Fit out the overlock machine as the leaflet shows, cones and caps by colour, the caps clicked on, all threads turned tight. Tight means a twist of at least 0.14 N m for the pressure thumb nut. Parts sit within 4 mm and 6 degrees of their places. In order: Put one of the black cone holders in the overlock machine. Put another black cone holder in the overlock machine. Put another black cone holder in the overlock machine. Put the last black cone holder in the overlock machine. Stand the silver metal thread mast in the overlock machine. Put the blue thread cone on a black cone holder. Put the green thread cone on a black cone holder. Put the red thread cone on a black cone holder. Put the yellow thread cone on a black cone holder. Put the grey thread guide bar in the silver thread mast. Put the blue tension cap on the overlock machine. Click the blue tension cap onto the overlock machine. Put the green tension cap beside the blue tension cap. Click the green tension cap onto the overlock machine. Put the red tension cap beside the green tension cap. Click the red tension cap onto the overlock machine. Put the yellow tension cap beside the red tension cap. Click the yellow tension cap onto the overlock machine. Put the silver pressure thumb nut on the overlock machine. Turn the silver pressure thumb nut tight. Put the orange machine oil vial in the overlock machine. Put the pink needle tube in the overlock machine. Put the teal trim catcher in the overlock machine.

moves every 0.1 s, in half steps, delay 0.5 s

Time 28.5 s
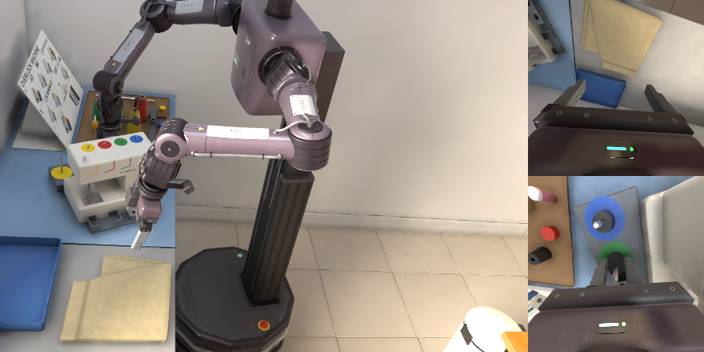C537 R418806637500600500537500407030e445691689 L461743494474597503527510404110e552662491

hold
hold
hold
R501478502
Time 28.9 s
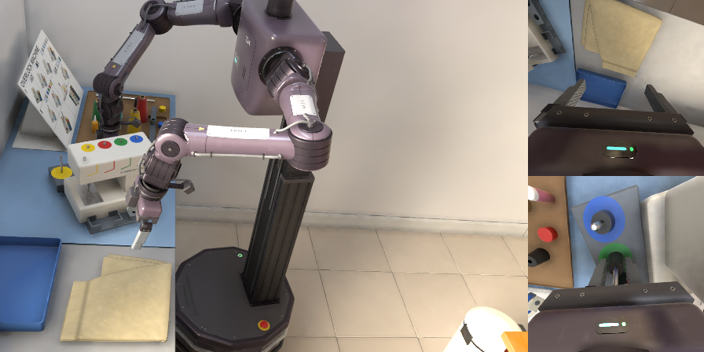C537 R418807637500600500537500407040e445691689 L461743494474597503527510404110e552662491

R501452502
R501424506
R504412517500504500500e499450541
R503424548498512501500e508456560
R505450583499522504500e524466582
R504474604499528506500
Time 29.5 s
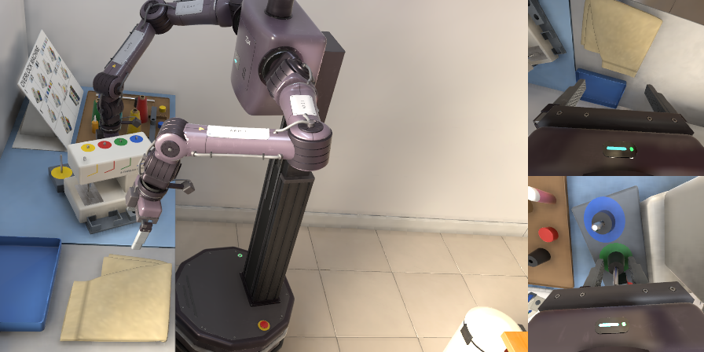C537 R418804637500600500537500407044e445689691 L461743494474597503527510404110e552662491

R505490610499528506504 L501496504
R505496608499528506500
R505500608499528504500
R505500608499528504500e551484561
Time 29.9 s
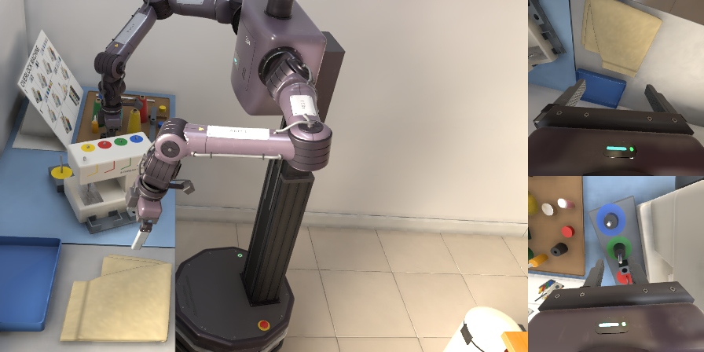C537 R418788644499600500530500405044e448679705 L461743493474597503527511404110e552662491

R505500608501528506500
R505498608501530506500
R507500609501530506500
R505500608501528506500
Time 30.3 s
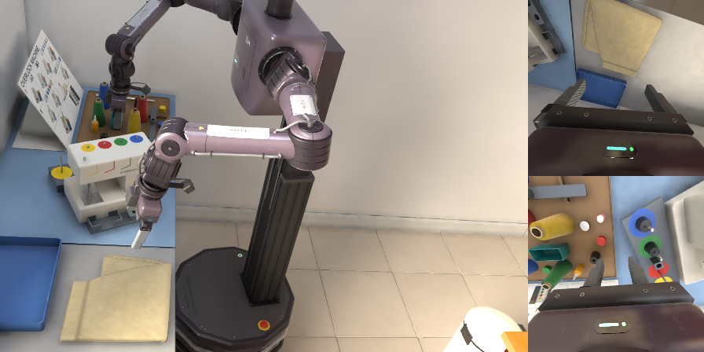C537 R419785668494600499509500400044e459677724 L461743494474597503527510404110e552662491

R505500608501528506500
R505500608501528504500
R505504608503528505500
R506516604503528507500
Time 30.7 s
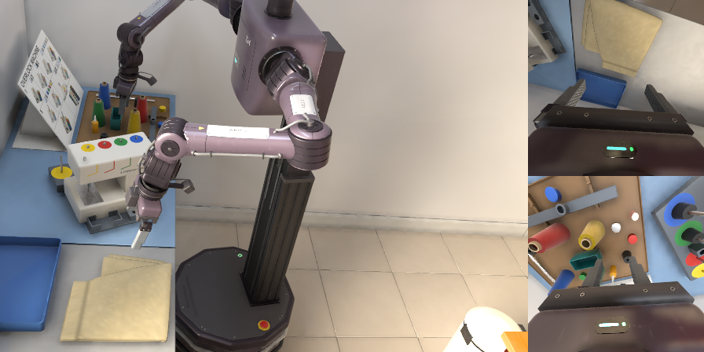C537 R420785689491600501489500401048e469675733 L461743494474597503527510404110e552662491

R507532600503528505500
R506546596503526505500
R504554585503522505500
R504550571503518505500
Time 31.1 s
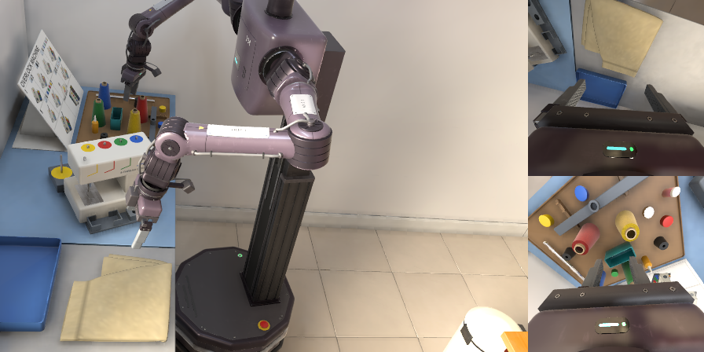C537 R421786713487599504468499405048e482672742 L461743494474597503527510404110e552662491

R503540556501516502500
R503526540501510502500
R504516526501506502500
R504506511
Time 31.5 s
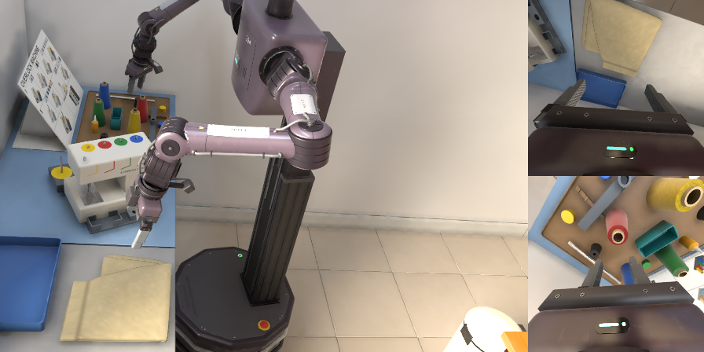C537 R422792735485598509449500414048e486673743 L461743494474597503527510404110e552662491

R503500503
hold
hold
hold
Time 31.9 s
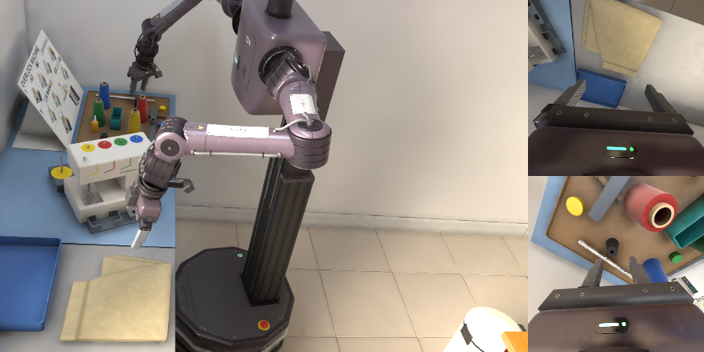C537 R423802749484598512439500421048e482676741 L460743494474597503527510404110e552662491

hold
R503498497
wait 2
R502498499
hold
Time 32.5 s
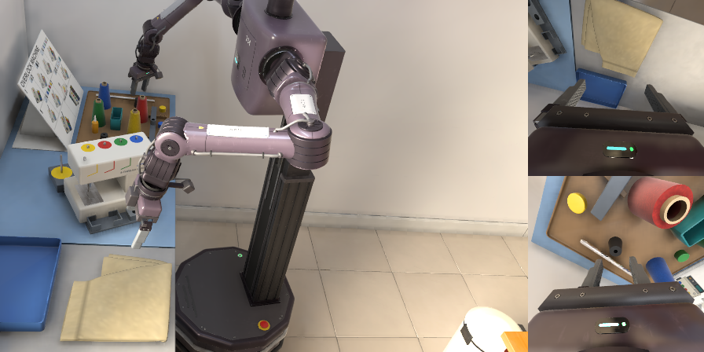C537 R423803750484598512438500421048e482676741 L461743494474597503527510404110e552662491

hold
R502520500500502500500e477506486
R502542500e464518477
R498550500e467532476
R504550499e476536478
R502536499e485532484
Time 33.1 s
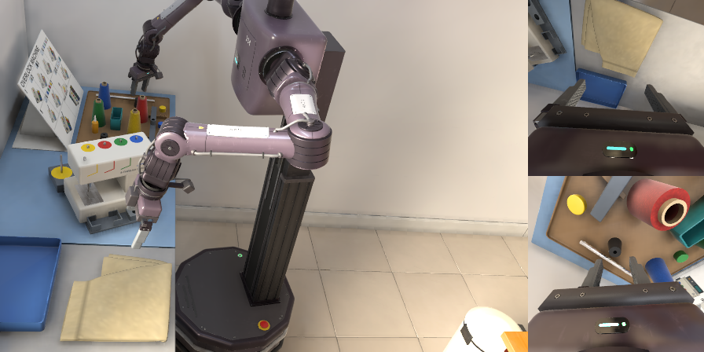C537 R423803750484598512438500421048e482676741 L461743494474597503527510404110e552662491

R504520501
hold
hold
R500498500
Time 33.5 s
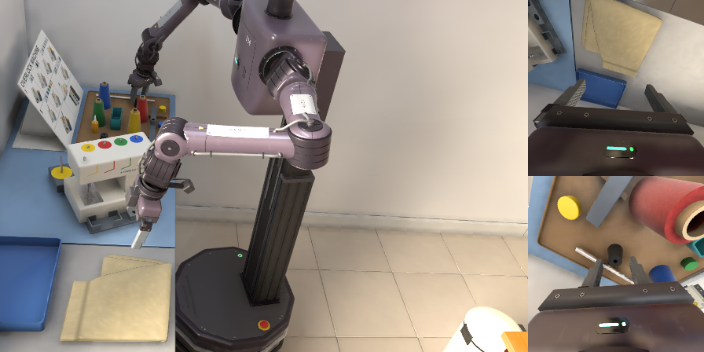C537 R423812750484598512438500422048e477680738 L460743494474597503527510404110e551662491

R500500500502500500460
R500500498500500500460
R502498499500500500460
hold
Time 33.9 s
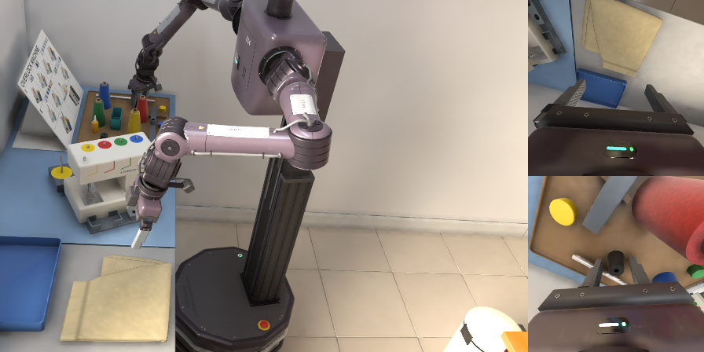C537 R423816750484598513438500422048e475684736 L461743494474597503527510404110e552662491

hold
R502498500500500500462
hold
hold
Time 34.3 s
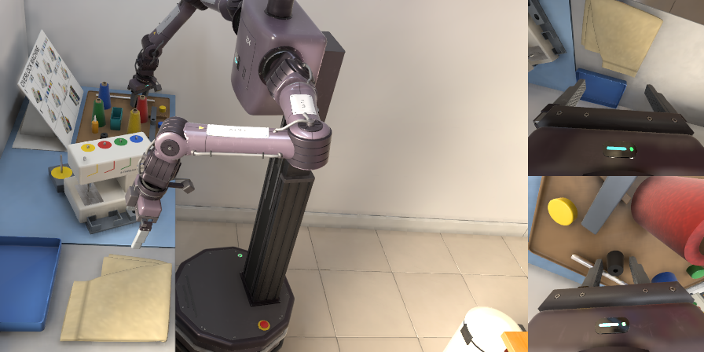C537 R423817750484598513438500422048e475685736 L460743494474597503527510404110e552662491

hold
hold
hold
hold
R502480500
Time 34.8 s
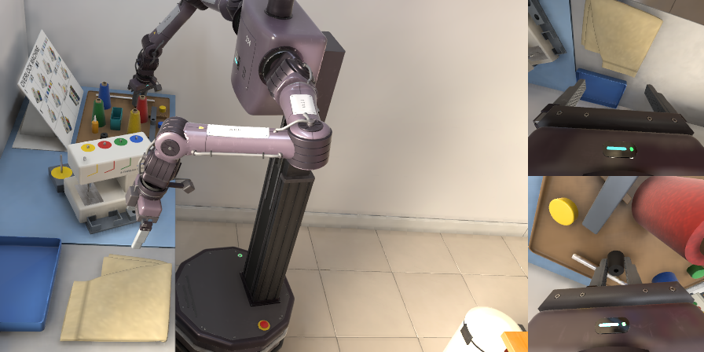C537 R423816750484598513438500422029e475684736 L461743494474597503527510404110e552662491

R501460496500498502500
R498438483500494500500
R496422466500490500500
R491416451500486500500
R490416438500482500500
R487420427500478500500
R486430421500476500500
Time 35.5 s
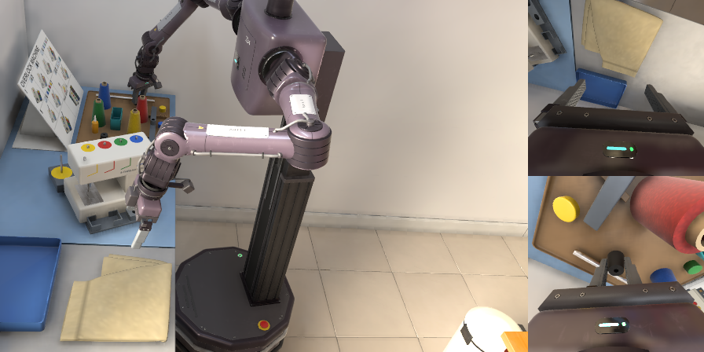C537 R423811749483598513438500421029e479679739 L460743494474597503527510404110e552662491

R482456409500474498500
R481482399500470498500
R478494392500468500500
R480498393498468500500e445508471
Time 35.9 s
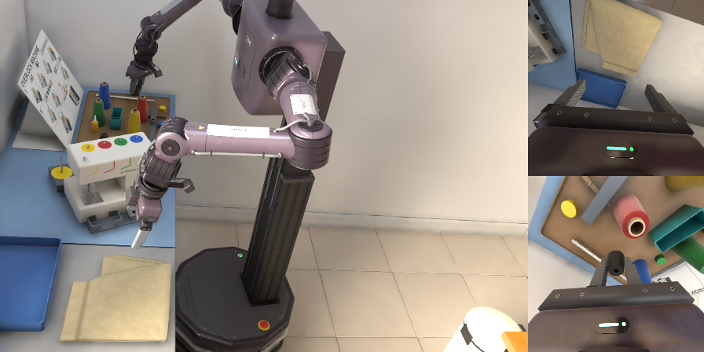C537 R421792737481598511448500414029e487672744 L461743494474597503527510404110e552662491

R480498393498468500500e446508469
R478494392500468502500e443512462
R482496393500468500500
R480496394500468500500
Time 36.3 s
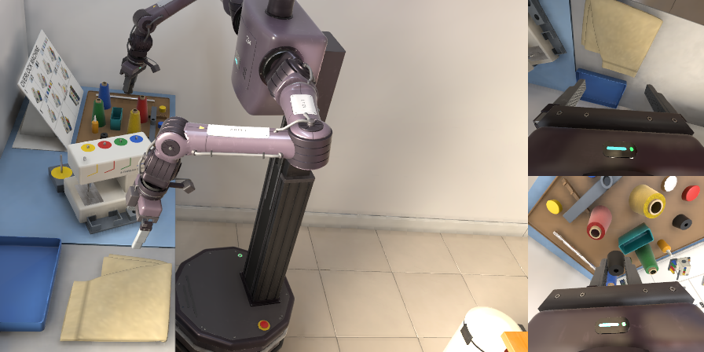C537 R416784716480598507468500405029e482673741 L461743494474597503527510404110e551662491

R480496394500468500500
R482496395500468500500
R480496393500468502500e445506438
R482496393500468502500
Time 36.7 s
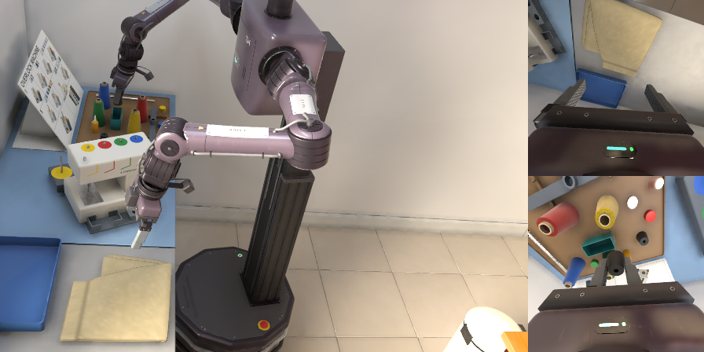C537 R411784695479598502489500401029e473675736 L461743494474597503527510404110e552662491

R482494395500468500500
R482496395500468500500
R481498397498468500500
R482502401500470500500e464508411
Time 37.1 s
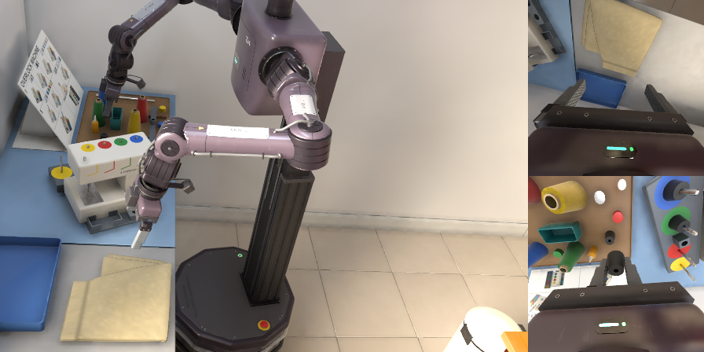C537 R406783672479598497514500401029e461678725 L461743494474597503527510404110e552662491

R485506414500474500500e472506419
R487510433500480502500e481510432
R492512455500486502500
R498510473498492500500
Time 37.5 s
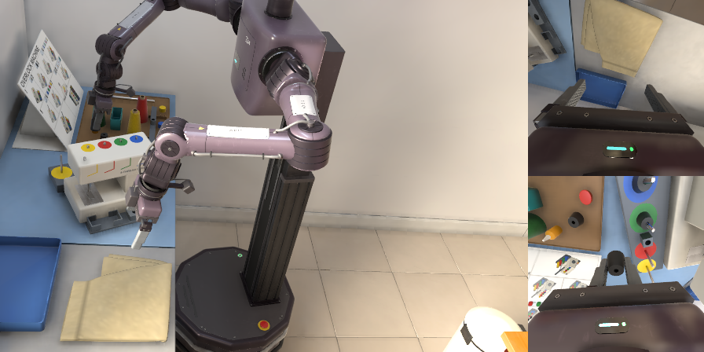C537 R401783645481598492541500409029e448680705 L461743494474597503527510404110e552662491

R500504490498496500500
R500500500
hold
hold
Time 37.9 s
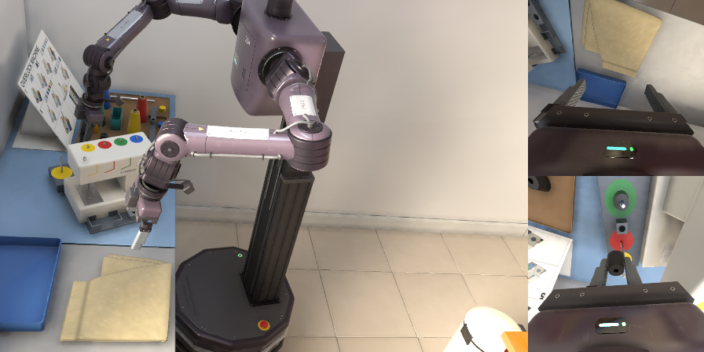C537 R397785628483598489556500417029e444681693 L461744494474597503527510404110e552662491

R501498502
hold
R501498504
R501498506
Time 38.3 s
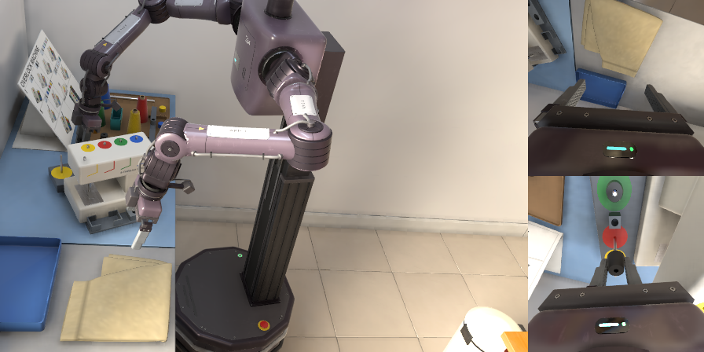C537 R397786624483598487559500420029e443683689 L461743494474597503527510404110e552662491

hold
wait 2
R503502503
R506506501
R506508501
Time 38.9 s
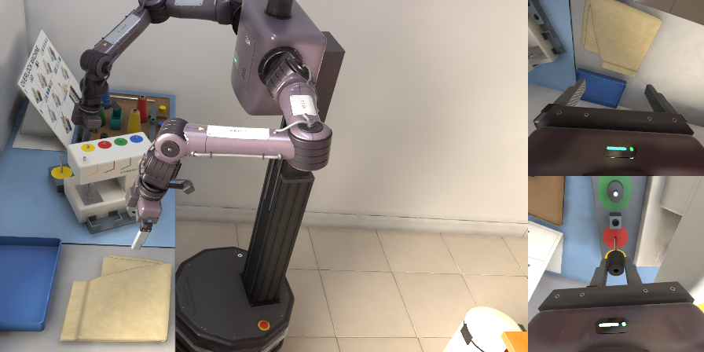C537 R397786625483598488559500419029e443683690 L461743494474597503527510404110e552662491

R503508503
R503510503
R501510502
R501510502
hold
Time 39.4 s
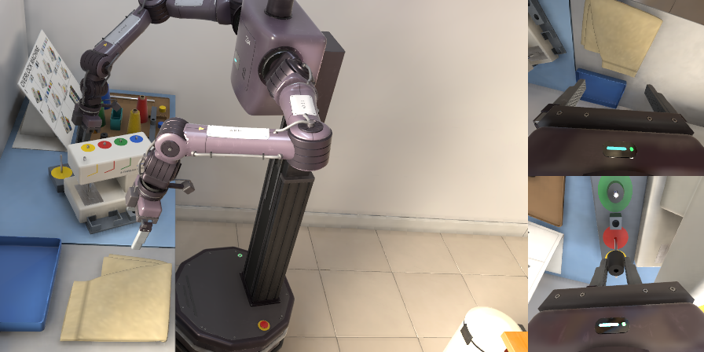C537 R397787625483598487559500419029e443683690 L461743494474597503527510404110e552662491

R501500502
hold
hold
R501524502
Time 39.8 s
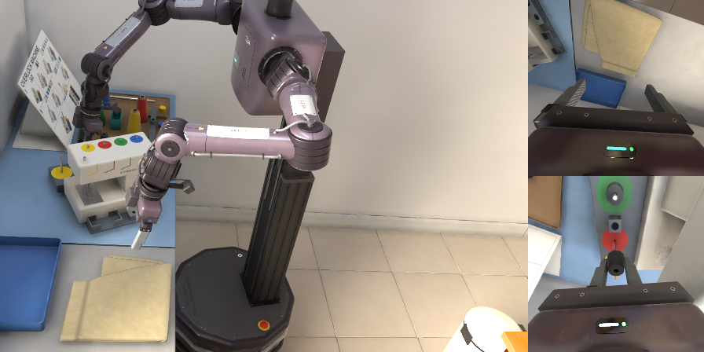C537 R397789625483598488559500419029e443685689 L461743494474597503527510404110e552662491

R501552502
R503564503
R501558502500500502500
R501544502
R501526502e501512478
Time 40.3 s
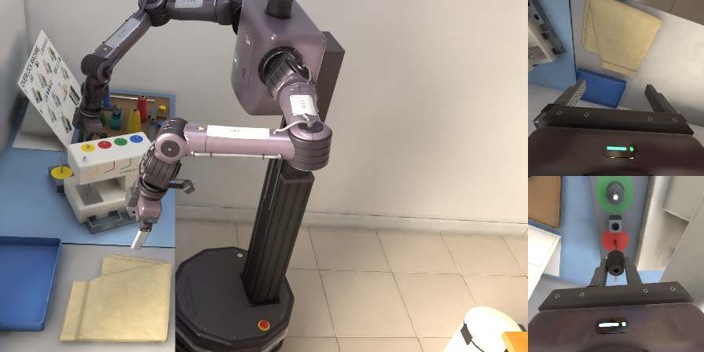C537 R397791625483598487559500419029e444686688 L461743494474597503527510404110e552662491

R503514503
R501508502500500500514
hold
hold
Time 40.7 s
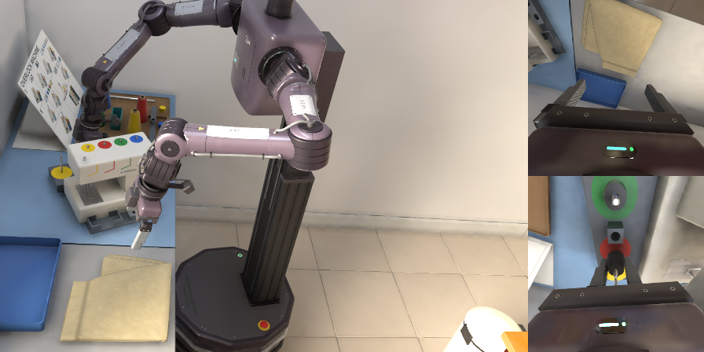C537 R397804625483598488559500420029e445693684 L461743494474597503527510404110e552662491

hold
hold
hold
R501476502
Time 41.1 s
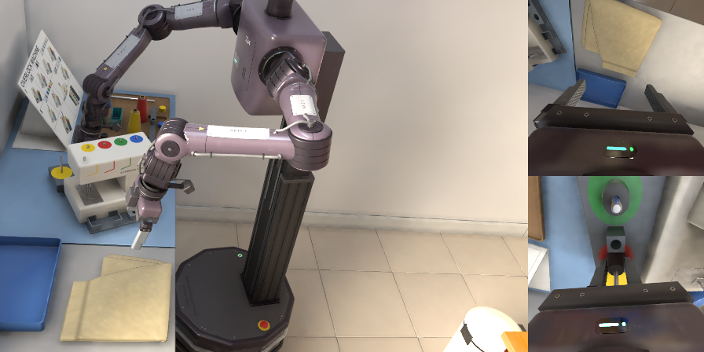C537 R397807625483598488559500420029e445694682 L461743494474597503527510404110e552662491

R501452502
R503426505
R505412515500504500500
R505426548497514503500e502458562
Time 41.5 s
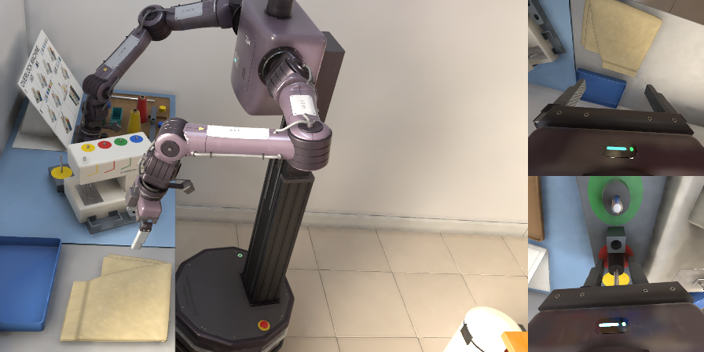C537 R397808625483598488559500420043e445694682 L461743494474597503527510404110e552662491

R509458582497522505504
R511494599497526505500
R510520603495528505500
R512534604497528505500
